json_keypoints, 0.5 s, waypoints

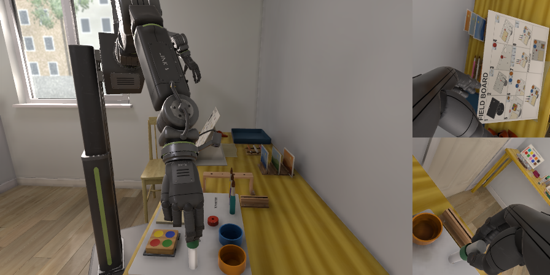R 111 -792 166, 1 3 -100, -19 -98 -3, 10, tips 13 27 104, 19 50 105, 6 49 105, -9 36 47, -18 35 42. L 402 101 440, 6 47 -88, -56 74 36, 81, tips 13 10 103, 18 -89 104, 3 -90 105, -11 -90 102, -24 -88 86. Base. Camera 20 -1077 406, 37 89 -25, 92 -38 0
{"right": {"points": [110.0, -795.5, 285.7, 113.8, -776.8, 166.3, 108.0, -806.5, 165.3], "thumb": [13.1, 26.8, 104.1], "index": [19.1, 50.3, 105.3], "middle": [5.7, 49.0, 105.0], "ring": [-8.6, 36.0, 46.5], "little": [-18.4, 35.5, 42.4]}, "left": {"points": [394.9, 44.1, 545.3, 374.1, 138.3, 457.9, 430.8, 63.5, 421.7], "thumb": [12.7, 10.4, 103.3], "index": [17.7, -89.0, 104.3], "middle": [3.3, -89.5, 105.2], "ring": [-10.5, -90.1, 102.1], "little": [-23.6, -87.9, 85.7]}, "base": [0.0, 0.0, 0.000]}

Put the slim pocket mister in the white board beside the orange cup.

{"right": {"points": [110.3, -795.8, 239.3, 113.0, -782.2, 119.6, 109.2, -801.8, 119.0], "thumb": [13.1, 29.8, 104.1], "index": [19.1, 48.3, 105.3], "middle": [5.7, 48.0, 105.0], "ring": [-8.7, 36.2, 46.2], "little": [-17.9, 34.7, 43.2]}, "left": {"points": [394.8, 43.7, 545.3, 374.0, 137.9, 458.0, 430.7, 63.1, 421.8]}, "base": [0.1, -0.1, 0.000]}
